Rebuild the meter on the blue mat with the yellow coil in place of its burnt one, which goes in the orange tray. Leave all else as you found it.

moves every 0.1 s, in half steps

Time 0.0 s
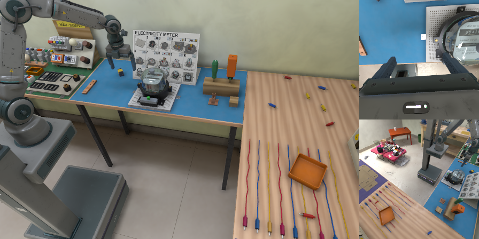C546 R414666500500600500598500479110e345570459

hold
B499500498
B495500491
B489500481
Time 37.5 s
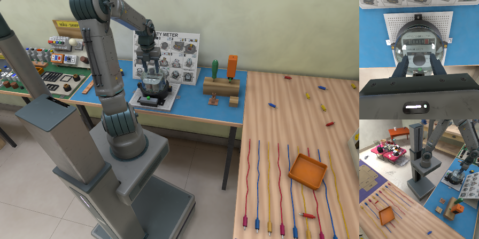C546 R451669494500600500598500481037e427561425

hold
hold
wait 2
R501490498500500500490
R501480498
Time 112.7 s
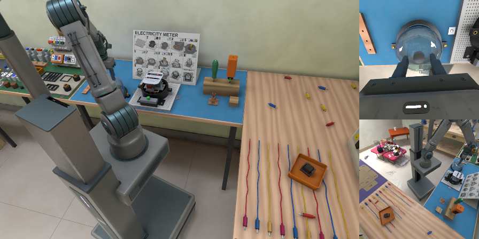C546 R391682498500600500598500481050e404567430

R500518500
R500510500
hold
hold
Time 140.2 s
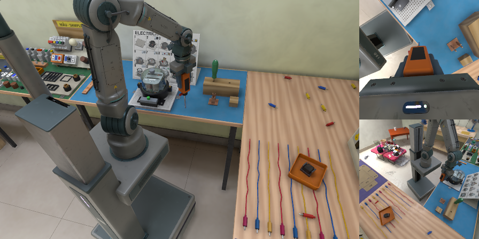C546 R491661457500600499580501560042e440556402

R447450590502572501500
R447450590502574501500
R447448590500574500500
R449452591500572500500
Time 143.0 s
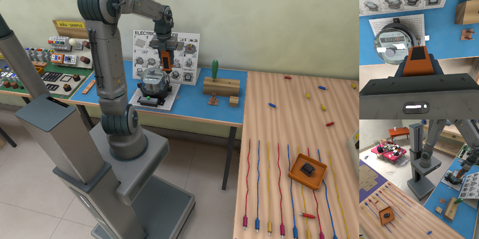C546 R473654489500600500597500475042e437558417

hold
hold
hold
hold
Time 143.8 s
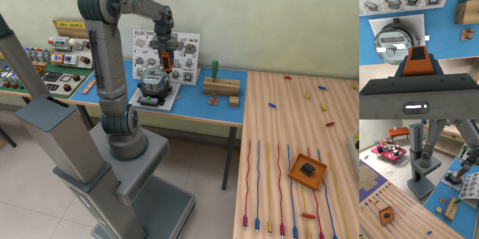C546 R473654489500600500597500475042e437558417

hold
hold
R500494500
R500480500
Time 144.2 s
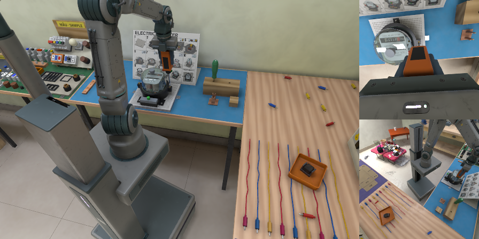C546 R473654489500600500597500475042e437558417

R500460500
R498446499
R498432499
R496422499
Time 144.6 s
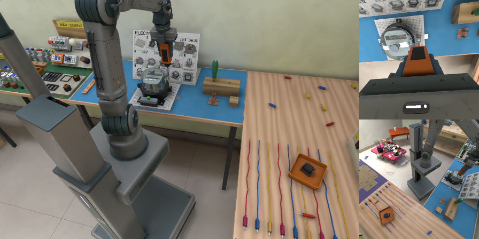C546 R472642489500600500597500475042e437557413

R486410503
R471408507499500502500
R441426513
R412452520
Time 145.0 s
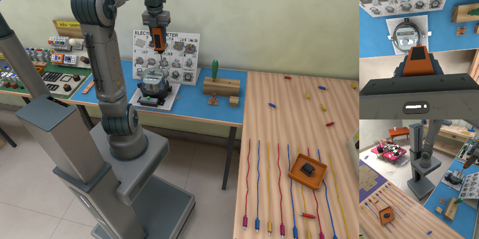C546 R464625491500600500597500475042e436556409

R393476527
R387490528
R387508528
R394524525
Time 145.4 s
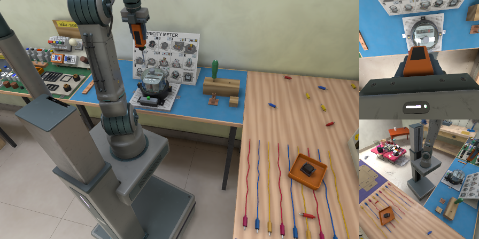C546 R440625497500600499597500475042e433556410

R416550521
R442574514502500501500
R471590507e484506520
R489592502
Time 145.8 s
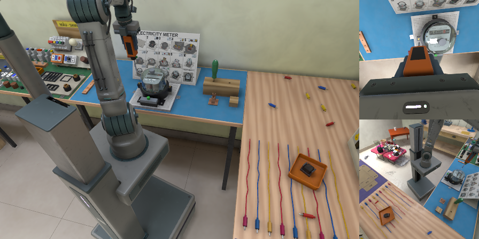C546 R430641500500600500597500475042e430558414

R497572501501500498500
R501548498
R501522498
hold
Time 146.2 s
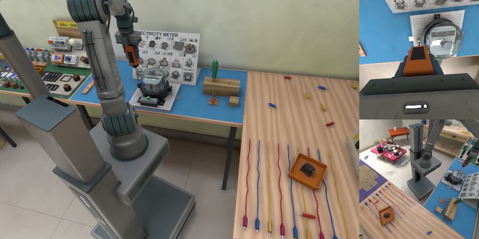C546 R430650500501600500597499475042e428558418

hold
R501498498
R500500500
R500508500
R498518499
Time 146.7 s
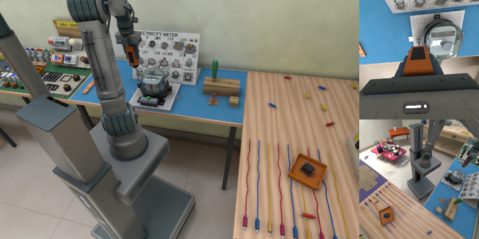C546 R430651500501600500597499475042e428559418

R498524499
R498520499
R500514500
hold
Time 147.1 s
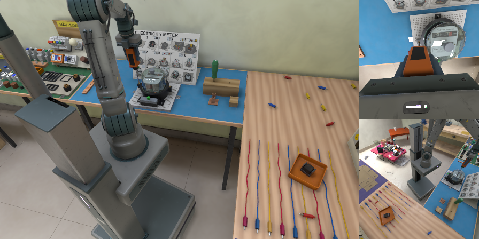C546 R429653500501600501597499475042e428559419

hold
hold
hold
hold
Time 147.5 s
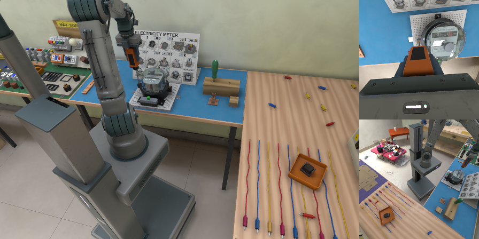C546 R430653500501600500597499475042e428559419

hold
hold
hold
hold
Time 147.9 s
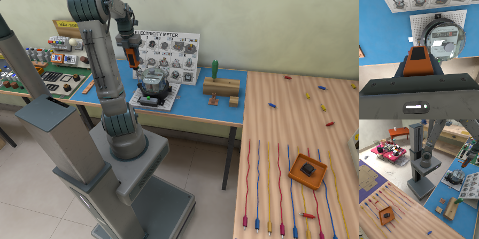C546 R430654500501600500597499475042e428559419

hold
hold
hold
hold
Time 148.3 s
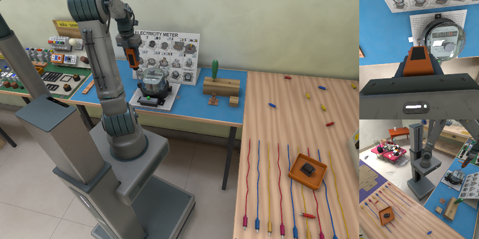C546 R429654500501600500597499475042e428559419

hold
hold
hold
R500510500
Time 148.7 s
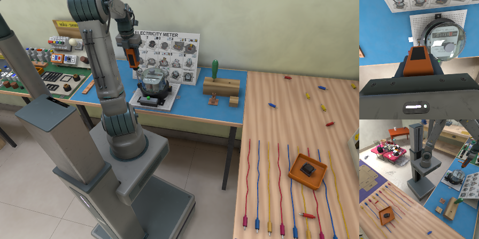C546 R429654500501600500597499475042e428559419

hold
R500510500
hold
R500510500
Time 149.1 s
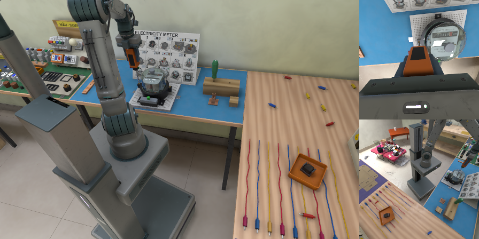C546 R429654500501600500597499475042e428559419

hold
R500510500
hold
R501510498
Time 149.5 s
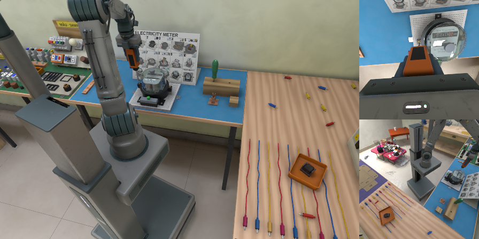C546 R429654500501600500597499475042e428559420

hold
hold
R500510500
hold
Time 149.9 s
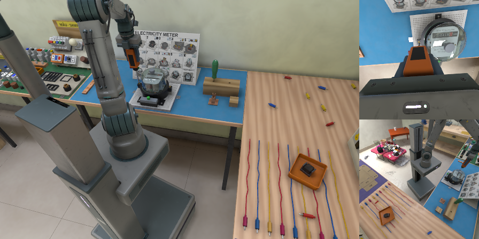C546 R429654500501600500597499475042e428559419

hold
hold
hold
hold
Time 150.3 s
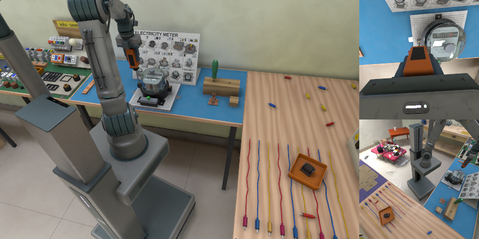C546 R429654500501600500597499477042e428559420

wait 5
R500512500
R500516500
hold
hold
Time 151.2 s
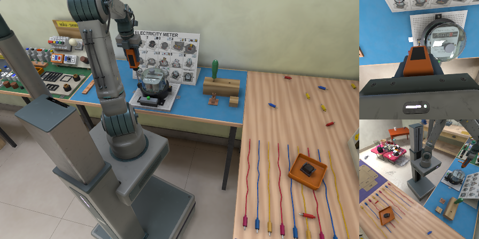C546 R429654500501600500597499476042e428559420

R500502500499500502500
R500490500
R501486498500498500500
R501486498502498501500
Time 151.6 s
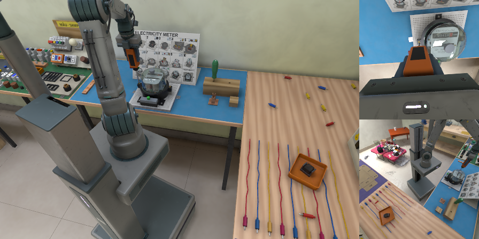C546 R430654500501600500597499477042e428559419

R501488498
R500496500500502500500
R500498500
hold
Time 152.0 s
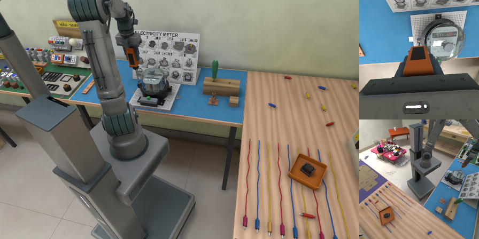C546 R429653500500600501597500476042e428559418

hold
R500480500
R500460500
R501440498
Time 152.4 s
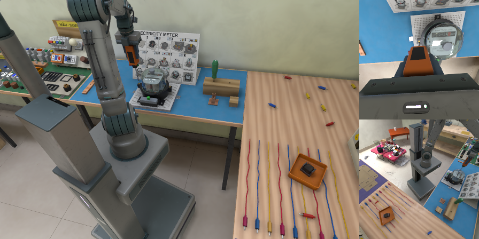C546 R430649500501600500597500476042e429558417

R504426498
R511408498499502502500
R523402494
R555418486499502502500
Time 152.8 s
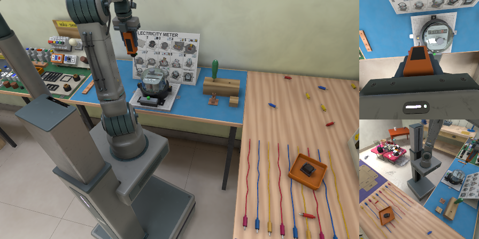C546 R432631499500600500597500476042e430557412

R584442479
R609468474
R615488472
R617506470
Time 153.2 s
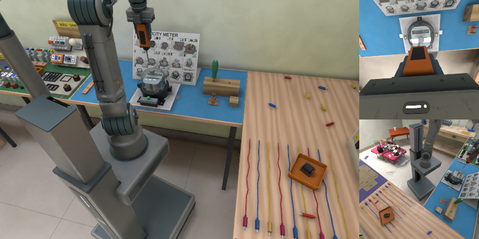C546 R452624494499600500597501475042e434556408

R613522472
R589548478
R562574486
R532592492501500498500
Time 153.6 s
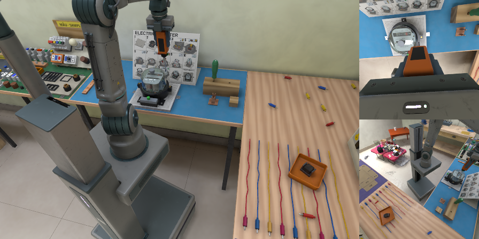C546 R471633489499600500597501475042e436557410

R514596497
R503576499501500498500
R500552500
R498524499
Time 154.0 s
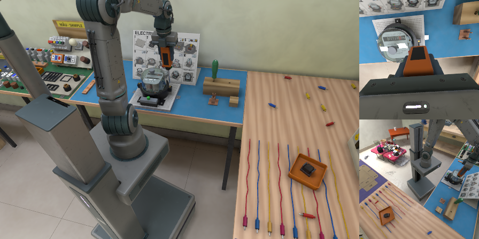C546 R473650489500600500597500475042e437558415

hold
hold
hold
R500508500
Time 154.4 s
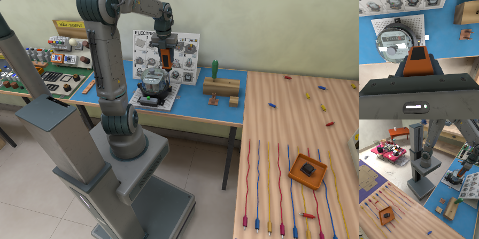C546 R473651489500600501597500475042e437558415

R500518500
R500522500
R501518498
R501512498
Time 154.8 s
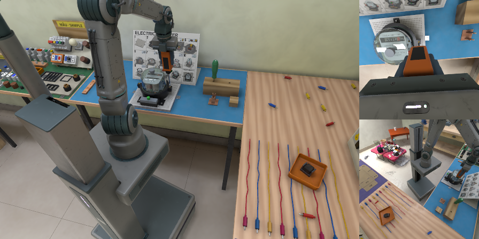C546 R473654489500600501597500475042e437558417

hold
hold
hold
R500510500
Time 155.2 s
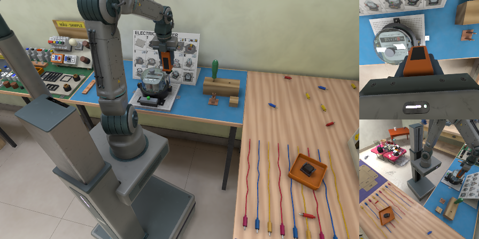C546 R473654489500600501597500476042e437558417

hold
hold
hold
hold
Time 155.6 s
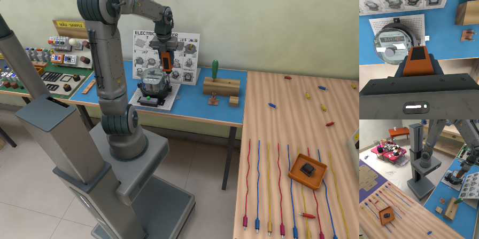C546 R473654489500600501597500477042e437558417

R500510500
hold
R500512500
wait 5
R500500500500502500500
R500490500500500500500
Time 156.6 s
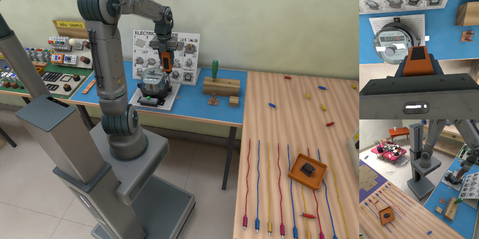C546 R473654489500600501598500478042e437558417

R500486500500500500500
R500486500500498500500
R500486500500500500500
R501490498500502500500
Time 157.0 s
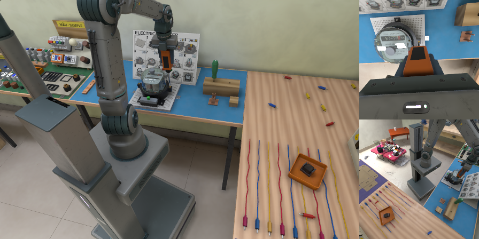C546 R473653489500600501598500478042e437558416

R500498500
hold
hold
hold
R503482499500502500500
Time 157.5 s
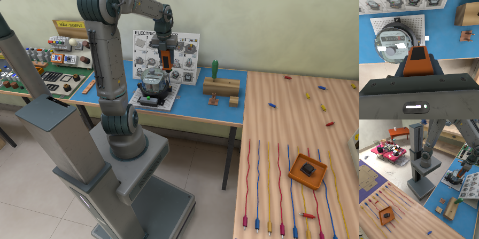C546 R473652489500600501597500478042e437558416

R508466498500504500500
R529460496500516500500
R554468495500530500500
R585480495500548500500
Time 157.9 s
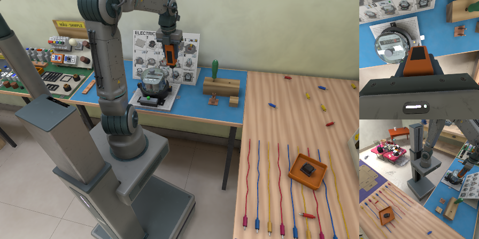C546 R481645488500600501593500463042e438558415

R608490493499560502500e516514547
R619492491499566502500
R619492491500568500500
R620492489501568498500
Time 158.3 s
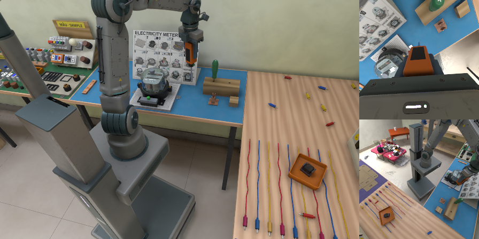C546 R505644486499600500565501424042e443562426

R619492491500568500500
R619494495498568499500
R619494498498566499500
R616498506500566500500
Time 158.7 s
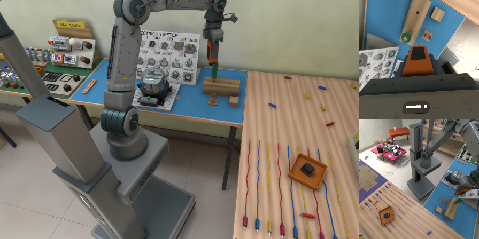C546 R530643485499600500522500402042e454570439

R614504516501564498500
R600520526499556497500
R583534531499546497500
R557536526501532498500
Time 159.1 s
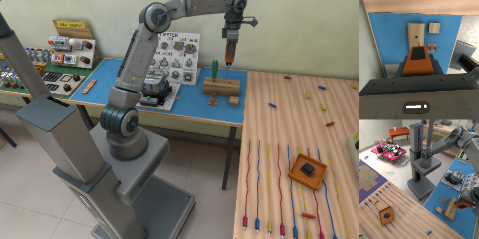C546 R550648490500600499483499401042e470584450

R535528516501520498500
R513512506
R502502504
hold
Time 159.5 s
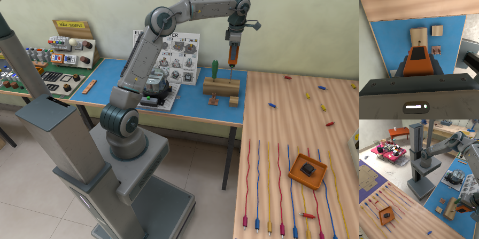C546 R553651492500600500478500403042e474588452

R498498499500500500500
R498500499
R497508498
R497520498
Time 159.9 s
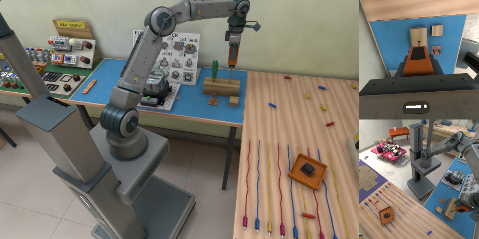C546 R553653492500600500478500403042e474588453

R497526498
R498526499
R500530500
R498538499
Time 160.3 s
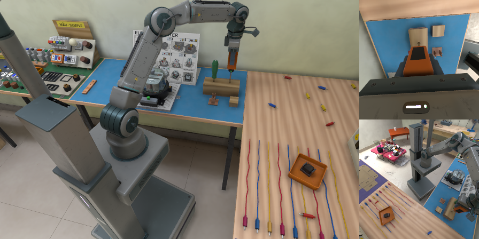C546 R552659492500600500478500403042e474589453

R500546500e497512515
R500550500
R500544500
R499532497
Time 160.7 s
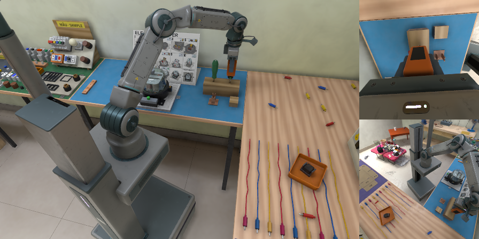C546 R552669492500600500478500403042e474592456

R498514499
hold
hold
hold
R500504500500500500523
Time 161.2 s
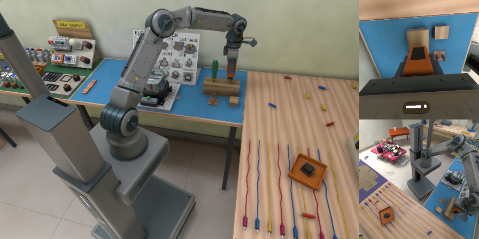C546 R552670491500600500478500403042e474592456

hold
R500502500
hold
R498488499
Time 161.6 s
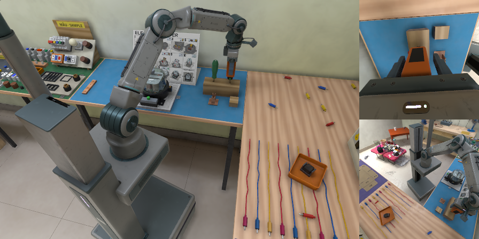C546 R552671492500600499478500403065e474592457

R500470500
R500450500
R501436498
R501428498
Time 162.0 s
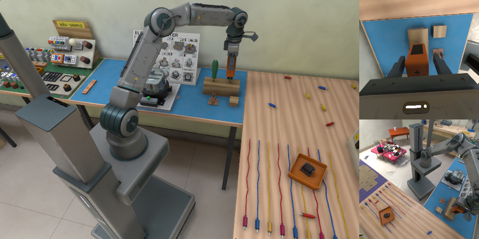C546 R552662492500600499478500403065e473590455

R499426497
R491434492
R477444480
R457456467
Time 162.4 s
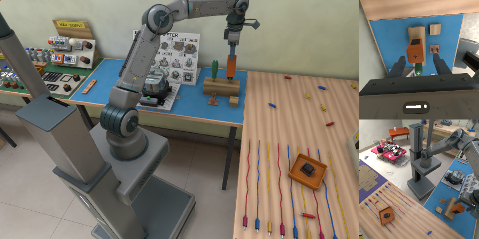C546 R550648490500600500478500403065e471585451

R440466450
R436476448
R450484457
R471492475e469480482
